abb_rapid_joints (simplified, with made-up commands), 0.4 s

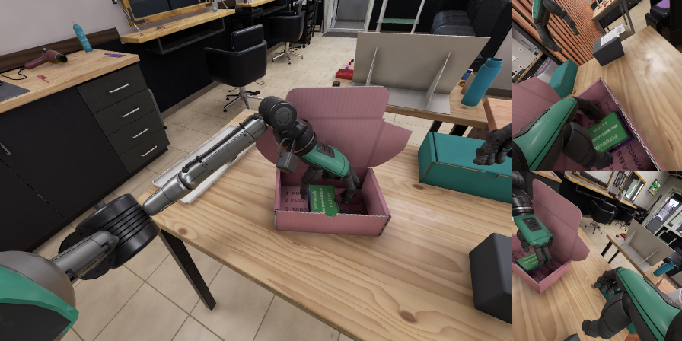R joints 54 49 -19 109 72 -89 13, 527 -217 174, -8 16 -98, 90 43 0, 62, tips 15 8 124, 21 85 125, 4 86 125, -13 86 121, -27 88 109. L joints 55 28 -40 100 69 -82 -27, 511 35 50, 1 -1 -100, -27 96 -1, 70, tips 15 -4 125, 24 -89 126, 7 -89 126, -10 -42 64, -22 -40 58. Torso joints 201. Base. Head 22 33. Camera 160 33 434, 67 31 -67, 37 -93 -7
T_ROB_R: MoveAbsJ [53.9,49.1,-18.8,109.3,71.5,-89.2,13.2], v10, fine, tool0;
T_ROB_R: g_MoveTo 61.9;
T_ROB_R: Set_thumb [14.8,8.5,124.5];
T_ROB_R: Set_index [21.2,85.3,125.5];
T_ROB_R: Set_middle [4.0,85.6,125.4];
T_ROB_R: Set_ring [-12.6,85.9,121.4];
T_ROB_R: Set_little [-27.4,87.8,109.2];
T_ROB_L: MoveAbsJ [54.9,27.9,-40.1,99.7,68.8,-81.6,-26.8], v10, fine, tool0;
T_ROB_L: g_MoveTo 70.0;
T_ROB_L: Set_thumb [14.7,-4.0,124.7];
T_ROB_L: Set_index [24.1,-88.9,125.7];
T_ROB_L: Set_middle [6.6,-89.1,125.7];
T_ROB_L: Set_ring [-10.2,-41.6,64.2];
T_ROB_L: Set_little [-22.0,-39.7,58.1];
Set_torso [201.3];
Set_base [0.0,0.0,0.0];
Set_head [21.9,33.1];

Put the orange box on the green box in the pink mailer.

T_ROB_R: MoveAbsJ [54.0,49.0,-18.8,109.4,71.5,-89.2,13.3], v10, fine, tool0;
T_ROB_R: g_MoveTo 62.3;
T_ROB_R: Set_thumb [14.8,8.3,124.4];
T_ROB_R: Set_index [21.1,85.5,125.5];
T_ROB_R: Set_middle [4.1,86.0,125.4];
T_ROB_R: Set_ring [-12.6,86.0,121.4];
T_ROB_R: Set_little [-27.4,87.9,109.2];
T_ROB_L: MoveAbsJ [55.9,34.2,-33.7,108.2,75.7,-88.4,-23.3], v200, fine, tool0;
T_ROB_L: g_MoveTo 67.0;
T_ROB_L: Set_thumb [14.7,-7.0,124.7];
T_ROB_L: Set_index [23.6,-88.0,125.7];
T_ROB_L: Set_middle [6.6,-87.1,125.1];
T_ROB_L: Set_ring [-10.2,-40.1,65.5];
T_ROB_L: Set_little [-21.8,-39.7,58.3];
